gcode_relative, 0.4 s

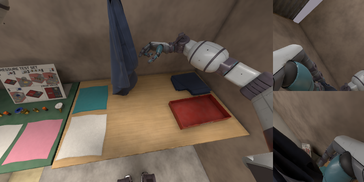R 703 -131 367, -55 74 -38, 78 62 9, 37, tips 21 18 153, 21 98 155, 9 54 93. L 636 30 686, 18 -68 -71, -18 68 -71, 0, tips 20 -47 154, 31 -64 155, 6 -61 154. Base. Camera 158 -9 695, 64 -7 -77, -12 -99 0

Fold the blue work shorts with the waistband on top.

T1 G91 G1 X1.4 Y19.0 Z-6.1 A4.6 B8.7 C4.0 S37.5
